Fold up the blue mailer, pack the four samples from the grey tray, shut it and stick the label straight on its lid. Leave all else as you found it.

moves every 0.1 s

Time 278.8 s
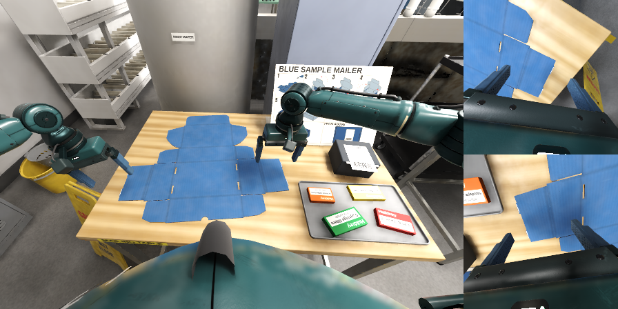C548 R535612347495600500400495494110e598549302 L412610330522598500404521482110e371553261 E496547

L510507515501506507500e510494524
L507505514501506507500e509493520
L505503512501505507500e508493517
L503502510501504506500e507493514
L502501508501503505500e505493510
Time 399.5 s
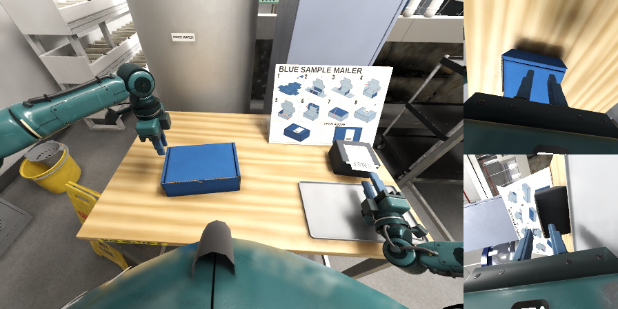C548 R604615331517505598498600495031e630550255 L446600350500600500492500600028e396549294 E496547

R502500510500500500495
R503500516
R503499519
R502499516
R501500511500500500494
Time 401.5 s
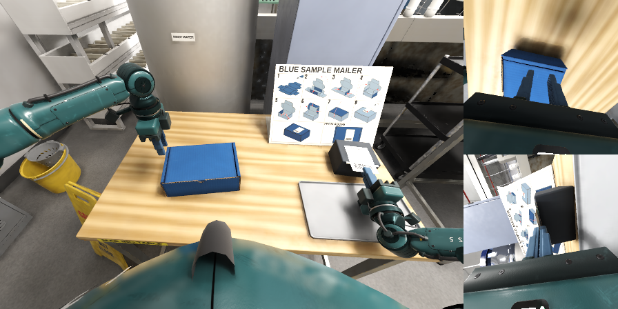C548 R605615338518505598499600496000e629551258 L446600350500600500492500600028e396549294 E496547

R498495481
R497489481
R497481480
R497476480
R497473482
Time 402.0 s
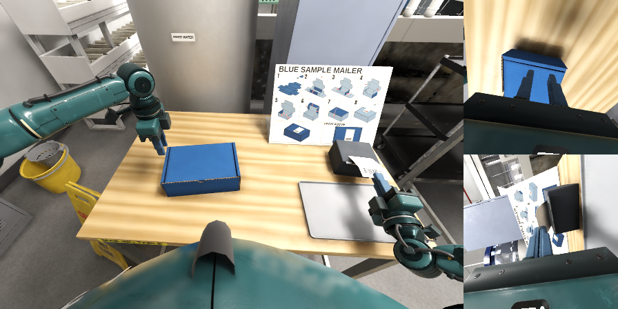C548 R603606327518505598498600495000e632545249 L446600350500600500492500600028e396549294 E496547

R497473484
R498480488
R499488493
R500494497
R500498499
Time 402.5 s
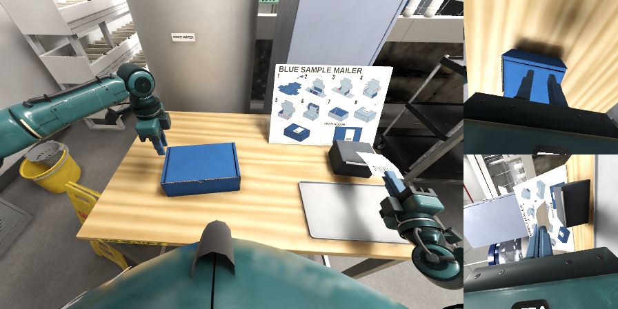C548 R602598322518505598498600495000e633539240 L446600350500600500492500600028e396549294 E496547

hold
hold
R493500502500499499500
R483500505
R470500508500499500500
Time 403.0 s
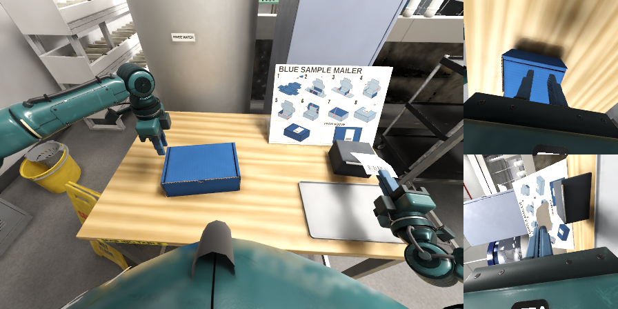C548 R597598324517505598499600495000e633540242 L446600350500600500492500600028e396549294 E496547

R458500511500498501500
R452500513500498500500e492523540
R450500513500498500500e487524546
R449499514500497500500
R449500513
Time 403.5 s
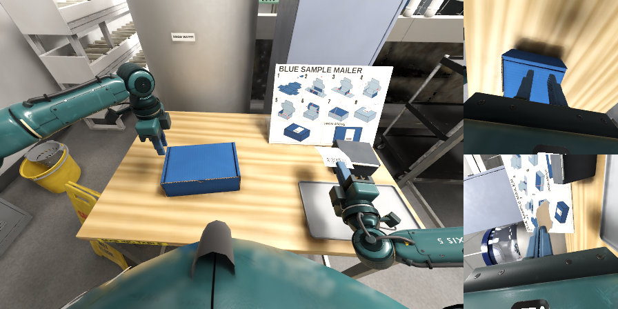C548 R571598331512505599499600495000e627553264 L446600350500600500492500600028e396549294 E496547

R450500513500498500500
R450500513500497500500
R450500513500497500500e467521538
R450500513500498501500e464519537
R449499513500498501500e462518533
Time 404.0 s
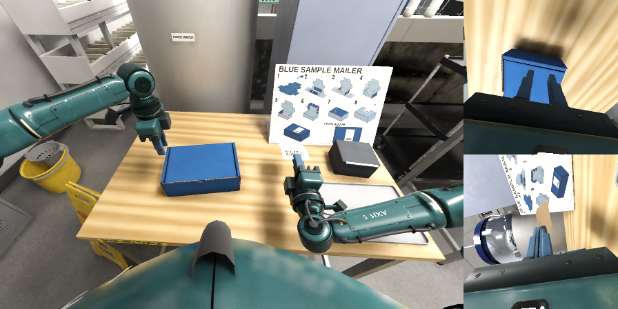C548 R543598339508505600499600495000e610566286 L446600350500600500492500600028e396549294 E496547

R449499513499497500500e461516528
R450499513499497500500e460514525
R451500512500497500500e459513522
R451501510500497500500e459512518
R451501507500497500500e459511514
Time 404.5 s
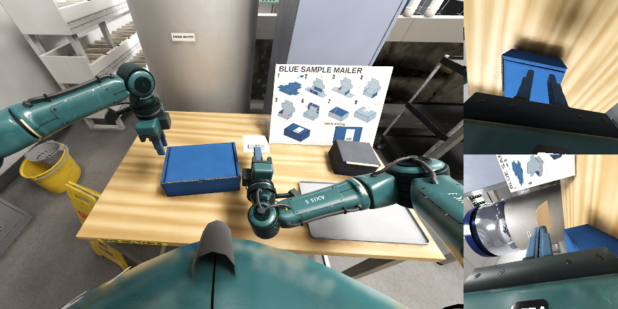C548 R518598345504505600500600495000e588574299 L446600350500600500492500600028e396549294 E496547

R452503501500496500500e460511510
R454505496500496500500e462511507
R457507492500496500500e464511504
R458507490500496500500e466510501
R460507489499496500500e468509499
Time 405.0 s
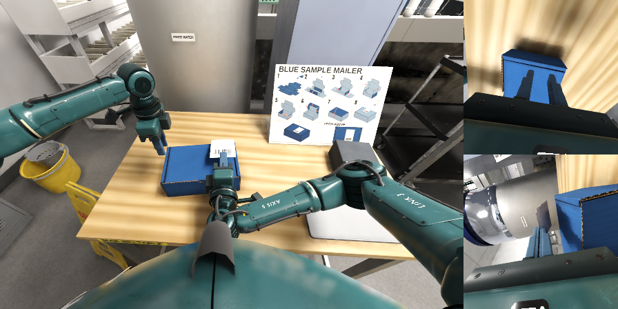C548 R491601342496505600500600495000e566580303 L446600350500600500492500600028e396550294 E496547

R464507489499496500500e471508498
R473505492500497500500 L500500500
R483503495500498500500
R493502498
R498501499
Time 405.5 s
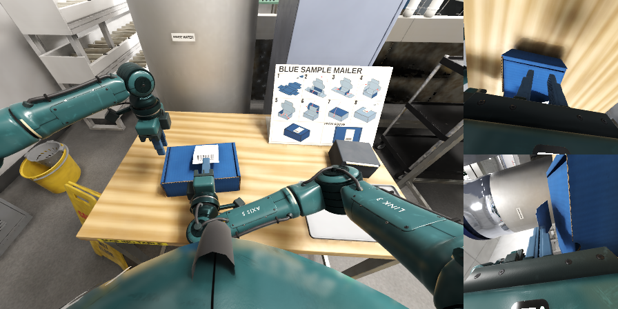C548 R481603339493505600500600495000e556583302 L446600350500600500492500600028e396549294 E496547

R500500500500499500500
hold
L501500500
R500503500 L508501501
R500506500499499500500 L516501502
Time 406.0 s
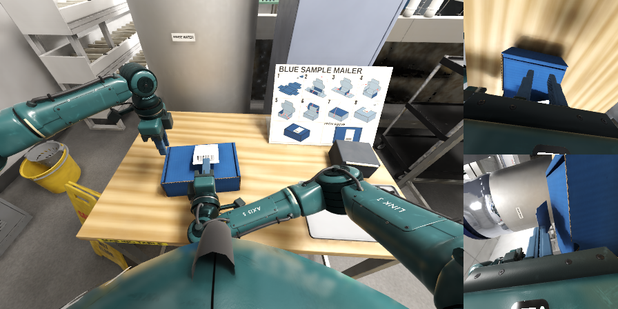C548 R481604339492505599500600495000e556583302 L448600350500600500492500600028e397550294 E496547

R500510499497498500500 L525502504
R500513498494498500500 L532503505
R500513498488499499500 L535503505
R501511498484500498500 L535503505500499500500
R501508498486500498500 L535502505
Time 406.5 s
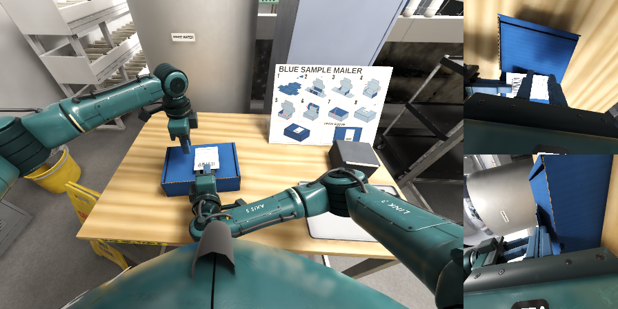C548 R481610338490524596502597476000e558584301 L466602353500600500491500600028e410551301 E496547

R500506498490500499500e501497502 L534503505
L529508504
L522513503
L512517502e510504502
L504518501
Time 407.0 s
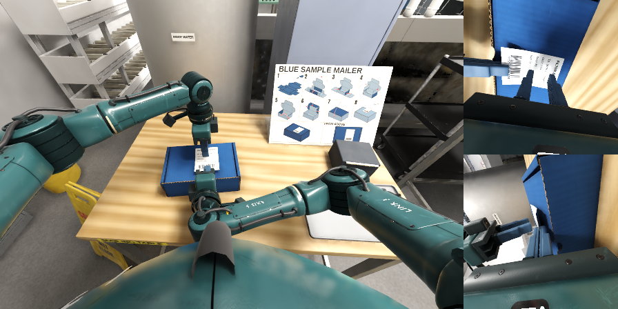C548 R481611338490530595503595470000e559583301 L478608355499600500491500600028e421553305 E496547

L500515500
L500513499500500499500
L500509500
L500506500
L500506500
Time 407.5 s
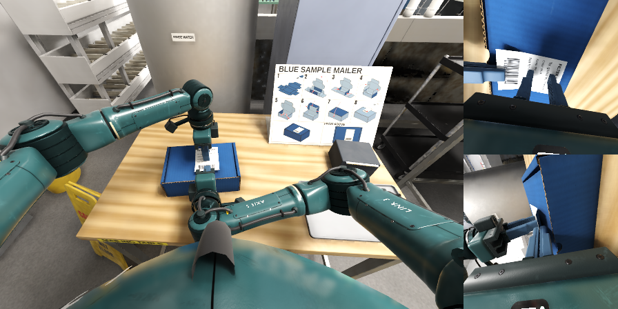C548 R481611338490531595503595469001e559583301 L478612355500600500491500600028e422555305 E496547

R500499500500500500500 L500506500
hold
hold
R499498500500500500514
R499496500
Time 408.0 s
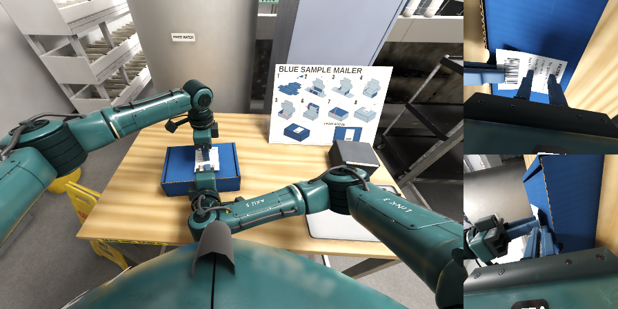C548 R481610339491531595503595469010e559583301 L478612355500600500491500600028e422555305 E496547

R500497499
R500498499
R500499500
R500499499
R501499494
